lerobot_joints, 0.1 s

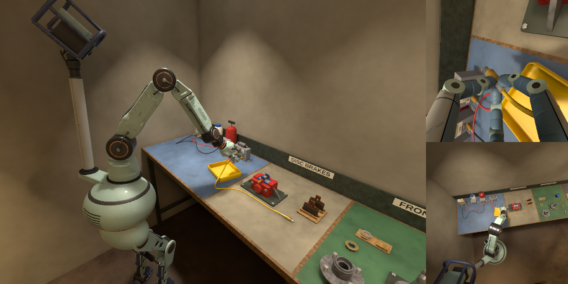R joints 53 28 118 131 23 47, 386 -452 967, 58 -41 -70, -49 51 -71, 6, tips 0 -10 143, 10 4 144, -11 5 144. Torso joints 281. Base. Camera -609 -787 1534, 82 41 -41, 45 -89 0
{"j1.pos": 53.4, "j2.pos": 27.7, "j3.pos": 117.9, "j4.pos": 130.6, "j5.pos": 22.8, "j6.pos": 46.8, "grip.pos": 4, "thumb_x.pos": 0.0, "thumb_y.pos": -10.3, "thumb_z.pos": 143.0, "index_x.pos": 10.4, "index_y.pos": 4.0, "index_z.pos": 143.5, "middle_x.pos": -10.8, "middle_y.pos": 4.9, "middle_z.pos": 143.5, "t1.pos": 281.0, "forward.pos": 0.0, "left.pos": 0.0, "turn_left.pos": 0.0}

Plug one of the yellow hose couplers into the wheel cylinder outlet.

{"j1.pos": 48.8, "j2.pos": 33.1, "j3.pos": 115.8, "j4.pos": 137.7, "j5.pos": 28.9, "j6.pos": 35.6, "grip.pos": 0, "thumb_x.pos": 0.0, "thumb_y.pos": -6.6, "thumb_z.pos": 141.2, "index_x.pos": -9.6, "index_y.pos": 0.0, "index_z.pos": 130.6, "middle_x.pos": 8.2, "middle_y.pos": -1.1, "middle_z.pos": 131.5, "t1.pos": 281.0, "forward.pos": 0.0, "left.pos": 0.0, "turn_left.pos": 0.0}
